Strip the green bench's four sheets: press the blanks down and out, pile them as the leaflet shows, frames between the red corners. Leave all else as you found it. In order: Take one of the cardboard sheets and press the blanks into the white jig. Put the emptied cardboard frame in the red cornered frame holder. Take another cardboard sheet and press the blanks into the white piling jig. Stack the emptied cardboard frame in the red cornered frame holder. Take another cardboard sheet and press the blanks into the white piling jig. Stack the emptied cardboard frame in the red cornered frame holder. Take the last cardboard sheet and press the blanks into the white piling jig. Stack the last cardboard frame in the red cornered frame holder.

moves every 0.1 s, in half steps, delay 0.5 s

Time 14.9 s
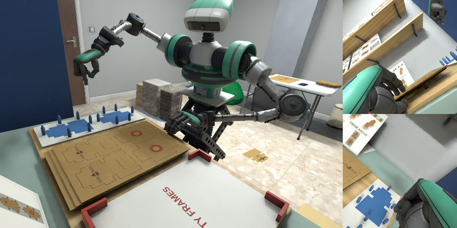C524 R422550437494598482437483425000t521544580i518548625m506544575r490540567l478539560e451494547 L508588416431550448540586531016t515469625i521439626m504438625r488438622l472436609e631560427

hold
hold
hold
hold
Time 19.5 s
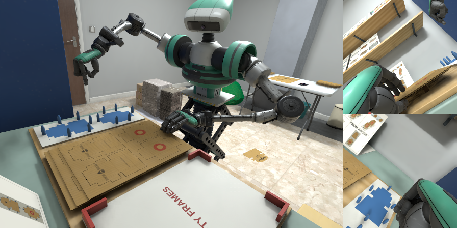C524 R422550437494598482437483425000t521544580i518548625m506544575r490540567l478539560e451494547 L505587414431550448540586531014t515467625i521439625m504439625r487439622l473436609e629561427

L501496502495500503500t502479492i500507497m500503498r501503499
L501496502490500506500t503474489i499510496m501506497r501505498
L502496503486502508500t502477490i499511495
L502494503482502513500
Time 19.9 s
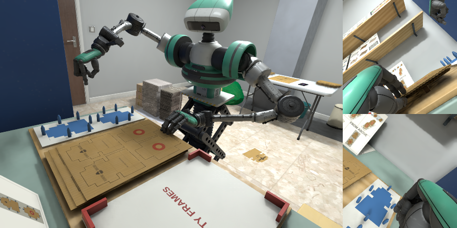C524 R422550437494598482437483425000t521544580i518548625m506544575r490540567l478539560e451494547 L505587413431550448540586531005t515464625i521444626m504444626r487446622l472444610e629561427

L505490504480502517500t502479491
L505484504478502518500r501505498
L506478506475502520500
L506472506473502521500
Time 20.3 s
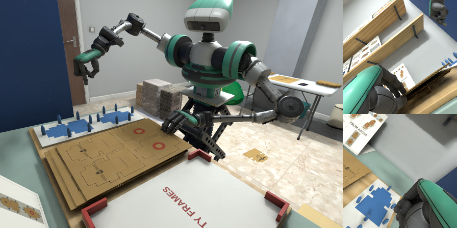C524 R422550437494598482437483425000t521544580i518548625m506544575r490540567l478539560e451494547 L505586413430546446538589527001t515461624i521445625m504445625r487447623l472448610e629562427

L506470506471502522500
L506472506471500522500t501482493i499513495
L505474509472500524500
L503476510472500524500e476514498
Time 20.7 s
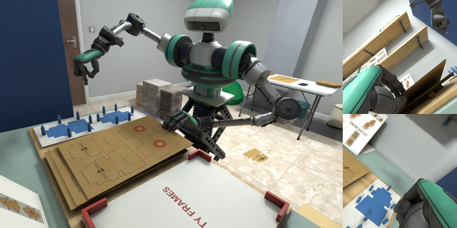C524 R422550437494598482437483425000t521544580i518548625m506544575r490540567l478539560e451494547 L506583414425530441528595513000t516459623i521445625m505446625r487449622l472448609e628564428

L499476510469500523500t501484493i500515494
L497476511471500522500
L494482513478500518500
L490488518485500514500t499486494i498517493r501504498
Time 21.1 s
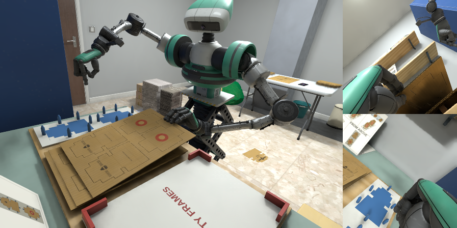C524 R422550437494598482437483425000t521544580i518548625m506544575r490540567l478539560e451494547 L507575415422501438510599489000t516457623i520443625m505446625r487449622l472448609e625568429

R499498498 L480492526491500508500
R499500494 L471494536494500506500
R496500489 L457496549
R493500485 L445498561497500502500
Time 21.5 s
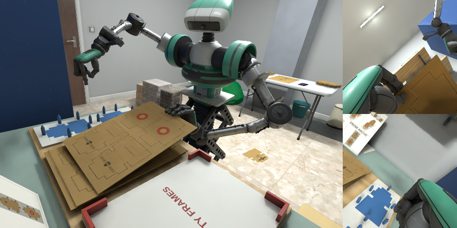C524 R422550437494598482437483425000t521544580i518548625m506544575r490540567l478539560e451494547 L507570418423476440494595469000t517456623i522443626m505446625r487450622l472448610e620571429

R493502481e494522483 L437498570e442540523
R493502476e487540482 L432498578498500501500e434538526
R491500473498498501500e484554481 L428498583e427538534
R489498474e484558481 L427498584498502501500e425534543
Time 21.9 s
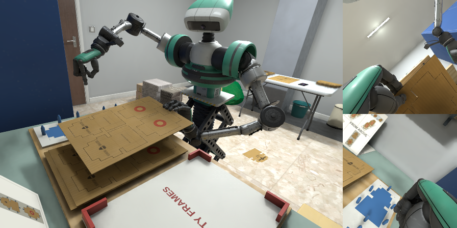C524 R421550436494598482437483425000t521544580i518548625m506544575r490540567l478539560e452494547 L503568423425468442488592463000t516456623i519442626m505446625r488450622l472448610e615575431

R490502483e487552487 L427498584498502501500e423530546
Re493530492 L431498576e428522543
R499500498 L459500548
Lt499487495i501518493
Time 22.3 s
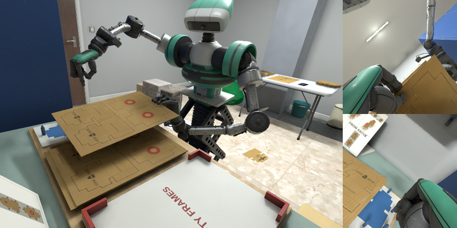C524 R420551432495598483436483425000t521544580i518548625m506544575r490540567l478539560e450499543 L490567438426466442487592462000t516456623i519442626m505446625r488450622l472448610e603584436

hold
hold
L500498500
hold
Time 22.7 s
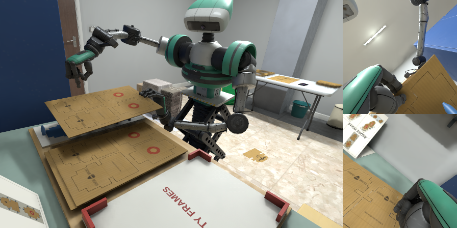C524 R418551429494598482437483424000t521544580i518548625m506544575r490540567l478539560e448508540 L475567455426464443486591461000t516456623i519442626m505446625r488450622l472448610e587590446

R503496512498500501500 L496498505
R509494534495498503500e495480543 L490500511499502503500
R514490555493498504500e495468566 L484500519498502504500
R517488571491498505500e497470584 L478498525497502502500
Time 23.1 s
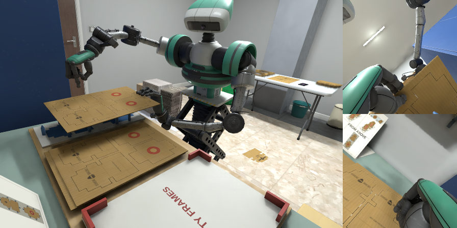C524 R418551428494598482437483424000t521544580i518548625m506544575r490540567l478539560e448509540 L473567457426465443486591461000t516457623i522443626m505446625r488450622l472448610e585591447

R521488581490496506500e501472595 L474496530497502502500
R523488589490494506500e508474603 L469500535
R525486592490494506500e511490608 L461500540
R526486594488494507500 L450500544
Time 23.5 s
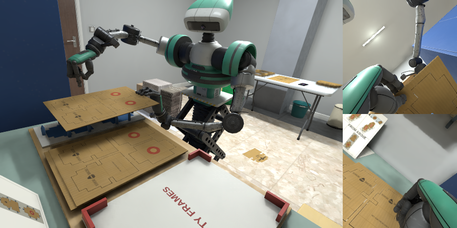C524 R418551431493598480438480424000t521544580i518548625m506544575r490540567l478539560e447507544 L472567458426464443486591461000t516457623i522443626m505446625r488450622l472448610e584591448

R525486592488494507500 L448502541
R521486590490494506500 L455502530t498487494r501505497
R522486583490494506500 L464504514
R521488574490496506500 L472506500502500499500
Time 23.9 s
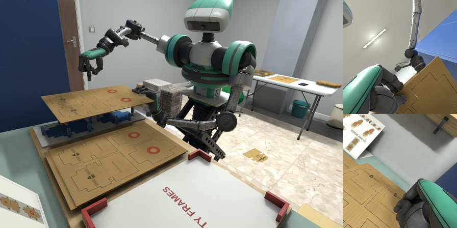C524 R422548448488595473441471425000t521544580i518548625m506544575r490540567l478539560e448501564 L466567465426462445484590460000t516457623i522443626m505446625r488450622l472448610e577591451

R516490562491496505500 L478504490m500503499r500504498
R511490549495496503500 L481504488501500497500
R508494533497498502500 L485504490501500497500
R504498514
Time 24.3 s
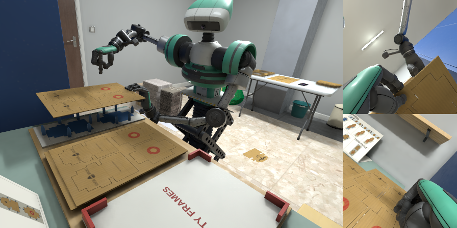C524 R428544467484592463446461426000t521544580i518548625m506544575r490540567l478539560e451507588 L456567473426462445483590460000t516457623i522444626m505446625r488450622l472448610e566590459

hold
hold
hold
R498498501
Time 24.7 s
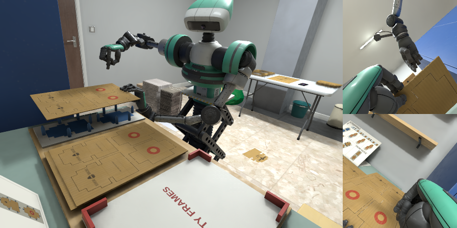C524 R431542481482588456450453427000t521544580i518548625m506544575r490540567l478539560e458520604 L451568472426463445484590460000t516458623i522444626m505446625r487450621l472448610e561589461

R496498505500502500500
R491498508500504500500 Lt497487495i498516492
R483500510500506500500
R476500514502508499500
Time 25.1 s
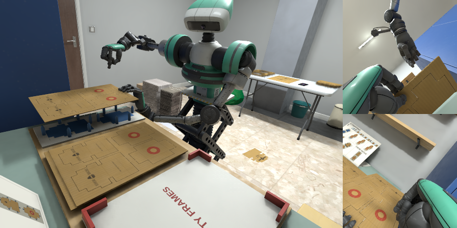C524 R432542482481588456450453427000t521544580i518548625m506544575r490540567l478539560e459522606 L450569471425464444485591461000t516458623i522444626m505446625r487450621l472448610e561589462

R474500518501510497500
R470500520499510498500
R467500522498512497500
R466502525498514497500e508520509
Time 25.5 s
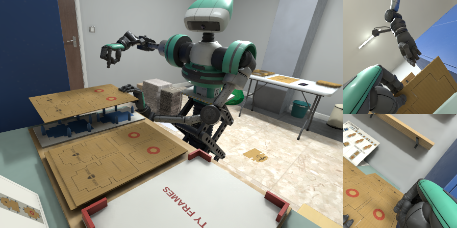C524 R429542484480588456448453429000t521544580i518548625m506544575r490540567l478539560e460523606 L450569471425464444485591461000t515458623i520444625m505446625r487450621l472448610e561589462

R466504525499514494500e506526506 Le499498494
R467506522499512494500e504530500
R466504521496512493500e504528502
R470512516497512490500e501534497
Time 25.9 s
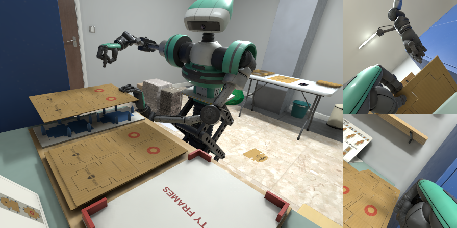C524 R424542488479588458443454432000t521544580i518548625m506544575r490540567l478539560e461524607 L450569471425464444485591461000t515458623i520444625m505446625r487450621l472448610e561589462

R474514511498512489500e497536490
R479508501497508490500e495534487 Lt498487495i500517492
R484514496497506490500e493532485
R490512487498504492500e489532478
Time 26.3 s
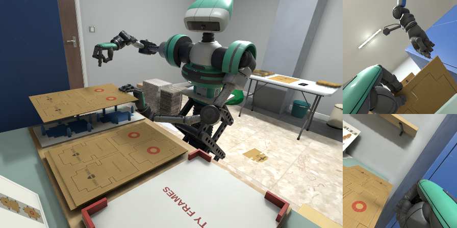C524 R417543492479588458435455439000t521544580i518548625m506544575r490540567l478539560e462529609 L449569471425464444485591461000t515458623i520444625m505446625r487450621l472448610e561588461

R495512480499502491500e485532472
R500508469499498491500e482526466
R505508462499496491500e480522463
R511504456501496495500e478518460
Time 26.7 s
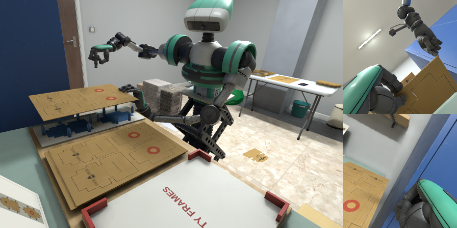C524 R412546494484589457427460445000t521544580i518548625m506544575r490540567l478539560e461538606 L450569471425464444485591461000t515458623i521444625m505446625r487450621l472448610e561588461

R516502453502494496500e477510458
R521498450503492498500e477506453
R523496449504490500500e477500453 Lt499487495r501505497
R525492448505490501500e477492453
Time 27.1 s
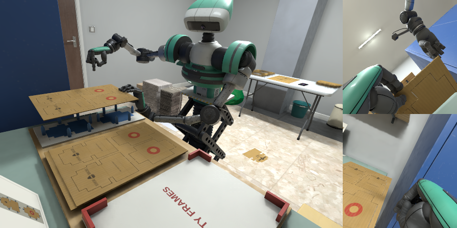C524 R412549487491589456425465444000t521544580i518548625m506544575r490540567l478539560e457544599 L450569471425464444485591461000t515458623i521444625m505446625r487450621l472448610e561588461

R524490451507490503500e478486455
R524488455508490505500e480480459
R525488460509492507500e482480459
R522486463509492507500e485480463
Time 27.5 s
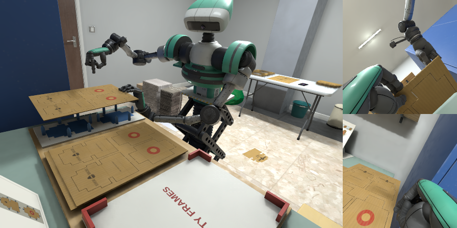C524 R416549476495591459428468439000t521544580i518548625m506544575r490540567l478539560e452546589 L450569471425464444485591461000t515458623i521444625m505446625r487450621l472448610e561589461

R520488467509492507500e487478466
R516488472507494508500e489478469
R514488477507496508500e491478477
R513490483507496508500e493480481
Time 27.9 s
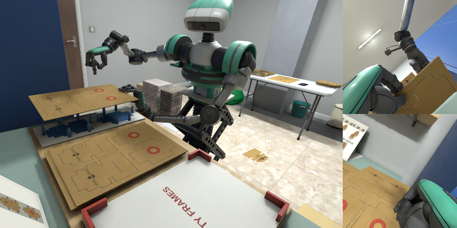C524 R422547466495593464434470432000t521544580i518548625m506544575r490540567l478539560e448542580 L450569471425464444485591461000t516458623i521444625m505447625r487450621l472448610e561588461

R510490485506498506500e494482483
R507492489503498505500e496486486
R505494492502498503500e498492492
Re499494498
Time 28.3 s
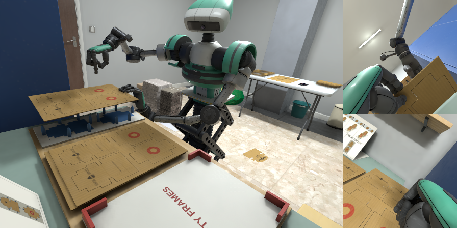C524 R425545460492595469438470427000t521544580i518548625m506544575r490540567l478539560e446538574 L450569471425464444485591461000t516458623i521444625m505447625r487450621l472448610e561588461

R500498500501500502500
hold
hold
hold
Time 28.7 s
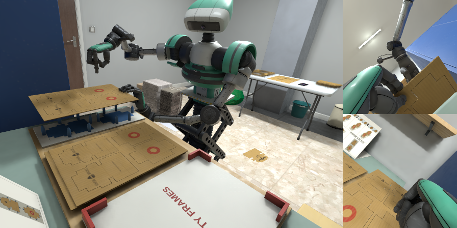C524 R427543457488595472441471425000t521544580i518548625m506544575r490540567l478539560e444534570 L450569471425464444485591461000t516458623i521444625m505447625r487450621l472448610e561589461

hold
R503500501
hold
R502500499 Lm500504498r501505497
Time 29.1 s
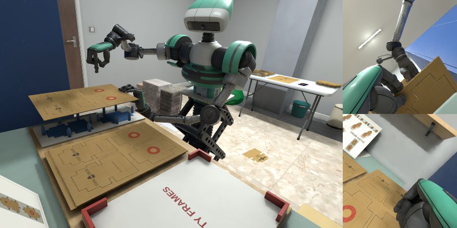C524 R427543457487595473441471425000t521544580i518548625m506544575r490540567l478539560e444534570 L450569471425464444485591461000t516458623i521444625m505447625r487450621l472448610e561589461

hold
hold
R501502497 L500500500501500502500
R494512483502500499500 L498504497504500502500i499515493m500503498
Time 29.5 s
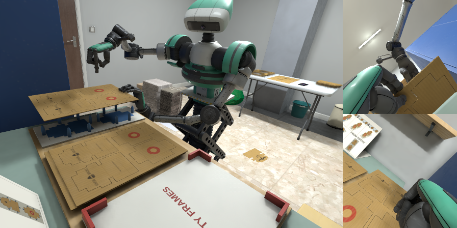C524 R427543457487595473441471425000t521544580i518548625m506544575r490540567l478539560e444534570 L450569471425464444485591461000t516458623i521444625m505447625r487450621l472448610e561589461

R487526463502500496500 L494510494508502505500e484492505
R480536447502502496500 L493514492511502507500t498488496e475488506
R476542437503502498500 L492516491511502507500t498489496e476488510
R474548429503502498500 L495516491509502504500m500502499e483492510
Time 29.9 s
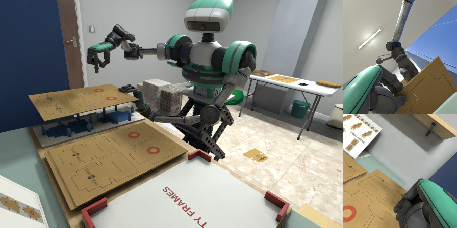C524 R427543457487595473441471425000t521544580i518548625m506544575r490540567l478539560e444534570 L450569471425464444485591461000t516458623i521444625m505447625r487451621l472448610e561589461

R472550426503502498500 L498516497509500499500i499515494r501504498e491496505
R473554423503502498500 L500516500512500493500e503502493
R473552423503502498500 L500516500516500484500e516506484
R474546429503502498500 L502514499521500476500e525508480
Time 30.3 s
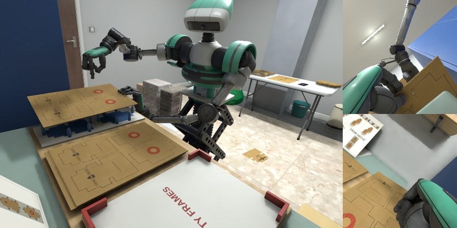C524 R424549448489596475440474424000t521544580i518548625m506544575r490540567l478539560e444536563 L448571470426464443481592467000t516458623i521444625m504447625r487451621l472448610e558587462

R477538439502502499500 L503512501522500475500e531510489
R480536447502502499500 L502512503524500474500e531516498
R481532453502502499500 L501510502524500474500
R482528459 L501508502521500476500
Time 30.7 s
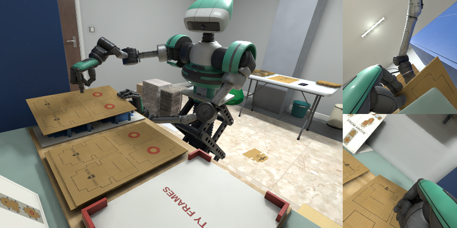C524 R418563431492598479439479424000t521544580i518548625m506544575r490540567l478539560e446539543 L448576469424474440486596477000t515458623i519444625m504447625r487451621l472448610e557587462

R487522466500502500500 L501504502515500482500i501512495
R492512479 L503504501508500490500
hold
Lt499486495i499510495r501504498
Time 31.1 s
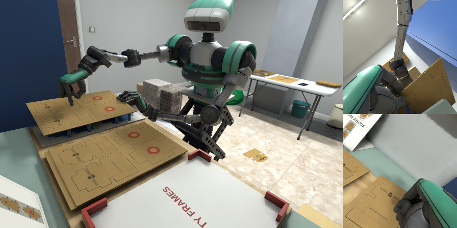C524 R414570420494598482438482424000t521544580i518548625m506544575r490540567l478539560e450539532 L448579469422497438503600492000t515459624i519446625m504447625r487450621l472448610e561589460

hold
hold
L500496500502504499500
L500496500502508499500
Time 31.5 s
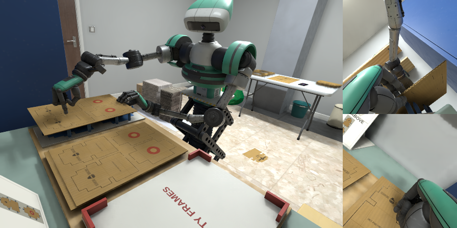C524 R412574414495598483437483424000t521544580i518548625m506544575r490540567l478539560e454539523 L448581469422512439514599501000t515460624i521447625m504447625r487450621l472448610e566591461

L500496500499508498500
L501498502499508498500
hold
hold
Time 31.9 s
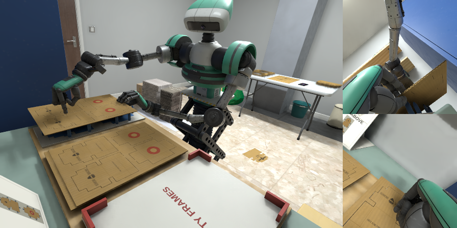C524 R412574414494598482437483425000t521544580i518548625m506544575r490540567l478539560e454539523 L448581469422512439514599501000t515460624i521446624m504447624r487450621l472448610e566591461

L500498500
hold
hold
hold
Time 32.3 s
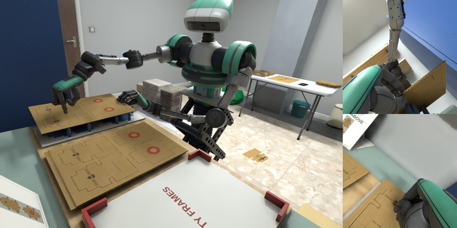C524 R412574414494598482437483425000t521544580i518548625m506544575r490540567l478539560e454539523 L448580470419513443515599500000t515460624i521446624m504447624r487450621l472448610e568591459

R498504501
R498512501 L500500500497498499500
R498518501
R499520498
R499526498 L500500500500498500500
R502532499
R501532502
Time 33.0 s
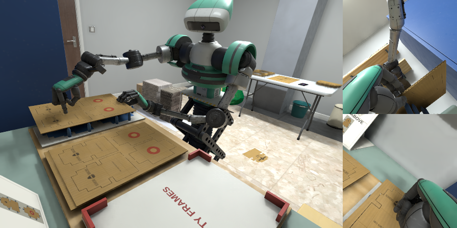C524 R411575414494598482437483425000t521544580i518548625m506544575r490540567l478539560e454539523 L448580470419513443515599500000t515460624i521446624m504447624r487450621l472448610e568591459

R500528500 Lt500486495m500501500
R500508500
R504486502
R506456506 L503500501
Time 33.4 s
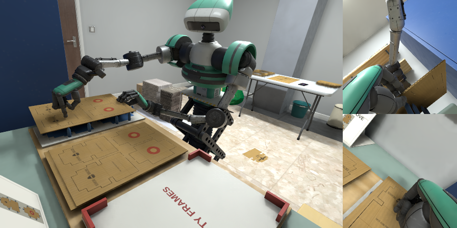C524 R411580414494598482437482425000t521544580i518548625m506544575r490540567l478539560e455542523 L448580469420512442516599499000t515460624i521446624m504447624r487450621l472448610e568591459

R511440510
R520454518e482484525 L504500502
R532478530 L506498506
R554494547 L513498513
